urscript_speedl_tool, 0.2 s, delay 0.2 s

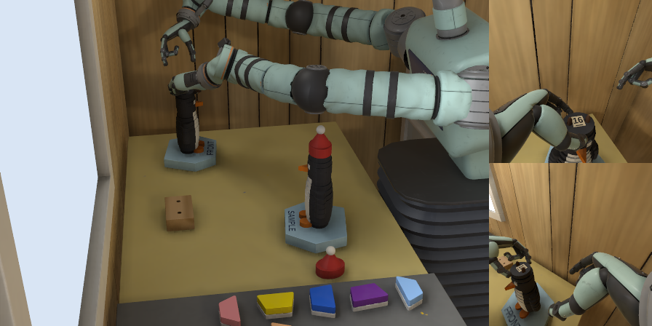R -187 584 1760, 21 77 -60, -95 0 -33, 41, tips 13 2 105, 13 76 106, 6 36 62. L -162 618 1618, -13 67 73, 99 0 17, 26, tips 12 -13 104, 12 -65 105, 5 -37 56. Base. Camera 805, -1 45 89, 100 2 0

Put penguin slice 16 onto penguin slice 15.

speedl(in_tool([0.000, 0.000, 0.000, 0.00, 0.00, 0.00]), a=5) # right
rq_move(125) # right
set_thumb([0.000, 0.000, 0.000]) # right
set_index([0.000, 0.000, 0.000]) # right
set_middle([0.000, 0.000, 0.000]) # right
speedl(in_tool([-0.001, 0.000, 0.002, 0.00, 0.00, 0.00]), a=5) # left
rq_move(181) # left
set_thumb([0.000, 0.027, 0.004]) # left
set_index([-0.002, -0.025, 0.003]) # left
set_middle([0.000, 0.000, 0.000]) # left
set_base([0.000, 0.000, 0.00])
